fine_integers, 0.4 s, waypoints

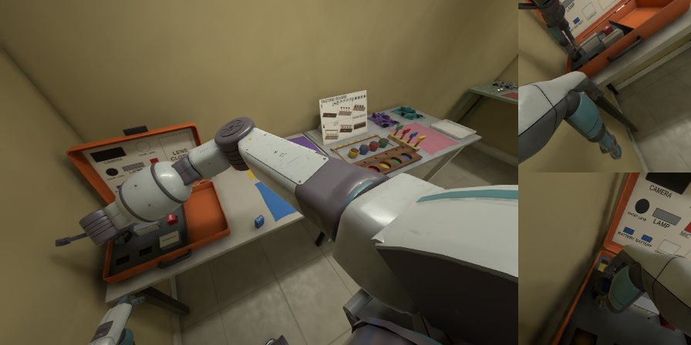R 687 252 868, 4 23 -97, 99 -13 0, 38, tips 22 28 153, 30 88 155, 6 86 154. L 368 258 803, 0 1 -100, -99 12 0, 119, tips 21 14 152, 30 -130 154, 6 -130 154. Base. Head -32 45. Camera 132 -43 1522, 60 -38 -71, -53 -85 0
68680,25215,86795,-22399,-19590,-2733,3840,2159,2841,15275,2967,8806,15460,568,8636,15368,36830,25793,80336,-20835,23455,55,11900,2137,1351,15194,2995,-12961,15360,582,-13012,15448,0,0,0,-5597,7861

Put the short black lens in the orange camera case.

68637,25256,86002,-22392,-19585,-2742,2360,2306,4148,14991,2981,7710,15234,591,8316,15299,36803,25792,80348,-20834,23455,53,11900,2135,1348,15195,2996,-12956,15361,582,-13007,15449,1,0,0,-5594,7860
